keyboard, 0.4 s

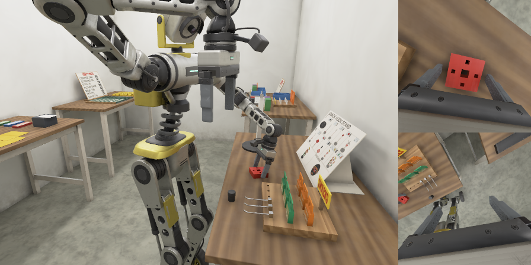R 43 111 500, 0 100 0, -46 0 -89, 110. L 287 533 1032, -26 97 -3, -10 1 99, 101. Base. Camera 1277, 0 31 95, 100 1 0

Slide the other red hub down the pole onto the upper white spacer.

L> a2 f6
